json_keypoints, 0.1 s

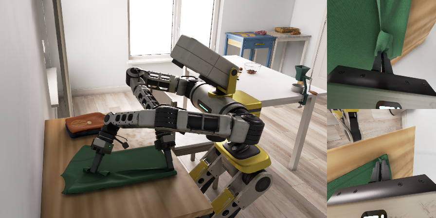R 274 49 25, 0 64 -77, 0 77 64, 4. L 577 -18 28, 48 38 -79, 42 69 59, 5. Base. Camera 659 933 710, -33 -85 -41, -94 35 3
{"right": {"points": [274.2, -28.1, 117.1, 274.3, 39.4, 17.1, 274.4, 57.7, 32.4]}, "left": {"points": [519.6, -64.6, 123.2, 581.9, -9.9, 35.5, 571.6, -27.0, 21.0]}, "base": [0.0, 0.0, 0.000]}

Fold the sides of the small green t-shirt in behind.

{"right": {"points": [274.2, -26.2, 119.8, 274.4, 41.9, 20.5, 274.4, 57.4, 33.1]}, "left": {"points": [521.4, -60.7, 129.2, 582.4, -5.0, 41.1, 571.4, -23.9, 25.6]}, "base": [-0.1, 0.0, 0.000]}
